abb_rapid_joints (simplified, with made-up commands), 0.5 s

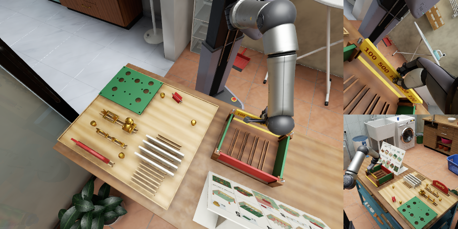R joints 129 25 -13 79 19 -80 -155, 440 -284 106, 1 7 -100, -49 87 5, 3, tips 12 32 105, 20 47 105, 5 47 105, -9 35 47. Torso joints 748. Base. Camera 521 -757 748, -42 24 -88, 53 85 -3
MoveAbsJ [129.3,24.7,-12.7,78.8,18.5,-80.0,-154.6], v10, fine, tool0;
g_MoveTo 2.8;
Set_thumb [12.2,31.5,104.5];
Set_index [20.3,46.7,105.3];
Set_middle [5.4,47.3,105.3];
Set_ring [-8.8,35.5,46.9];
Set_torso [747.8];
Set_base [0.0,0.0,0.0];

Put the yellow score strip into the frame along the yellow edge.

MoveAbsJ [120.9,25.7,-10.6,75.9,20.0,-76.0,-157.5], v100, fine, tool0;
g_MoveTo 0.0;
Set_thumb [14.5,48.9,97.6];
Set_index [18.4,38.5,102.2];
Set_middle [4.5,40.1,101.5];
Set_ring [-8.7,35.5,46.8];
Set_base [0.1,0.0,0.0];
